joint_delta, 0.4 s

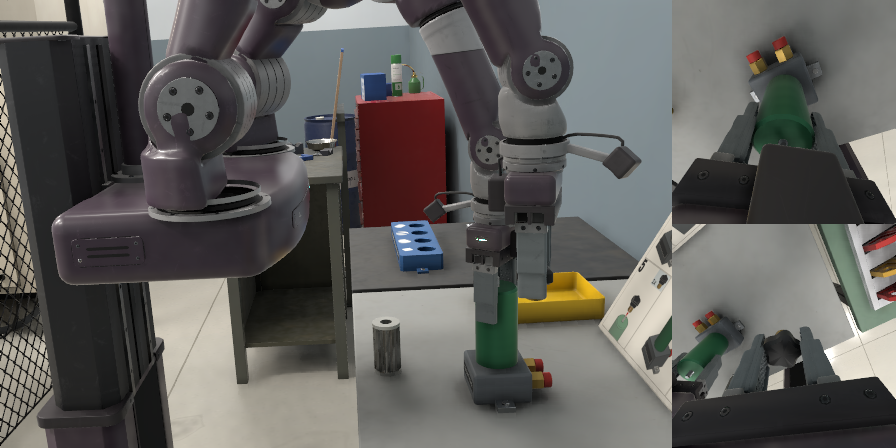R joints 2 20 23 110 0 26 -162, 406 -199 234, 1 0 -100, -34 -94 -1, 37. L joints -28 35 38 84 -1 24 -6, 405 3 128, -1 1 -100, -57 -82 0, 57. Torso joints 867. Base. Camera 216 -947 496, -3 97 -24, 100 1 -6

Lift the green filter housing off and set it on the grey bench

R500499500501500500500490 L499397465552501584500490
